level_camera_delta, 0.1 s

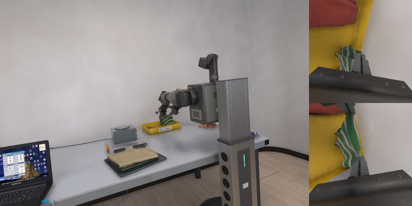R 145 397 2066, -48 62 62, -23 -78 59, 3. L 23 396 2020, -28 63 72, -23 -78 59, 2. Base. Camera 545, -1 12 99, 99 11 0

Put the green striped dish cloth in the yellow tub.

R503522491501500501497 L504522492501500501498 B500500500
